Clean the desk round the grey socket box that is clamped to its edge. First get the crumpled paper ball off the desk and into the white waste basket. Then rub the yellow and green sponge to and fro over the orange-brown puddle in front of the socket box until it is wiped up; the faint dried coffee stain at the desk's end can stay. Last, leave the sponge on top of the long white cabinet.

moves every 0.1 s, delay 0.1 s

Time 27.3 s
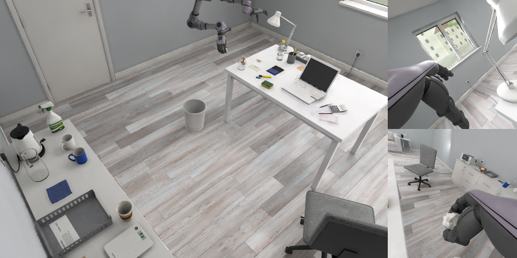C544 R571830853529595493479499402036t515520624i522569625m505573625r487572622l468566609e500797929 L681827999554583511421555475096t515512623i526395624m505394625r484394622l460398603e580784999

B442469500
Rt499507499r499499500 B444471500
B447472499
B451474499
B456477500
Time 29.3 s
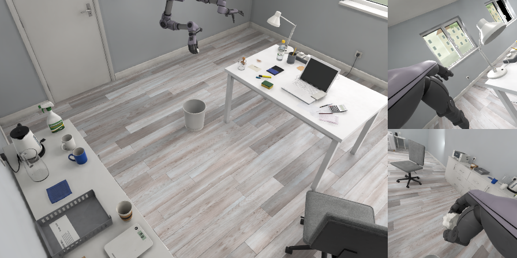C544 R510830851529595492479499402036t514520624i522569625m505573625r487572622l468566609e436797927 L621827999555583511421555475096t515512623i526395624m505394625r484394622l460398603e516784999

R500504500e500504500 L500504500e500504500
R500508500e500509500 L500509500e500509500
R500513500e500514500 L500513500e500514501
R500516500t501508499r499498499e500517500 L500516500e500517501
R500521500e500520500 L500520500e500520500
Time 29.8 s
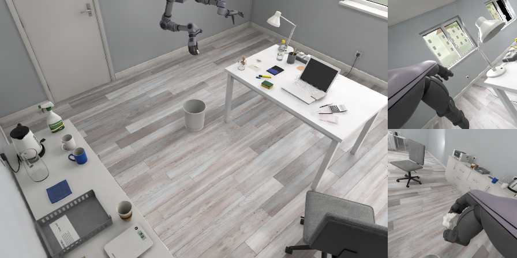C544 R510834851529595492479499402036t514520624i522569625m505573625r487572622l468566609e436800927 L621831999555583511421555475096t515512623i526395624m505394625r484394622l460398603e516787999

R500524500e499521500 L500523500e499522499
R500527500r499500500e499521500 L500527500e498524497
R500524500e499521500 L500525500e499523498
R500522500e499521500 L500523500e499522499
R500521500e500521500 L500521500e500521500
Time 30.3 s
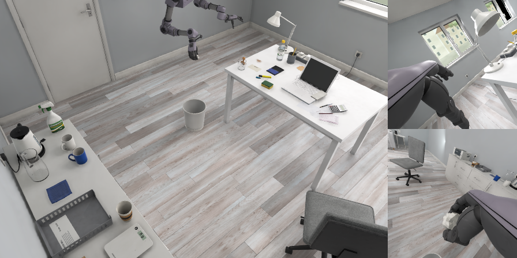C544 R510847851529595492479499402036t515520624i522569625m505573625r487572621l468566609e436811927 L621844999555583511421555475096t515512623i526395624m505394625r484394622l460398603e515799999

R500522500e500522500 L500522500e500522500
R500522500e500522500 L500522500e500522500
R500520500e500521500 L500520500e500521501
R500520500e500521500 L500520500e500521501
R500521500e500521500 L500521500e500521500
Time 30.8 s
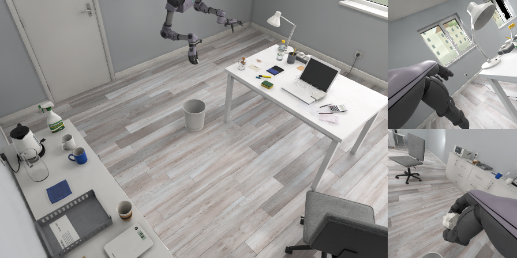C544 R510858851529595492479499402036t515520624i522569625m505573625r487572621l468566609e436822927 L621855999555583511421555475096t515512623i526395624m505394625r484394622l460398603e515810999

R500521500e500522500 L500522500e500522500
R500521500e500521500 L500521500e500521500
R500522500e500522500 L500521500e500522500
R500521500e500522500 L500521500e500521501
R500521500e500522500 L500521500e500522500
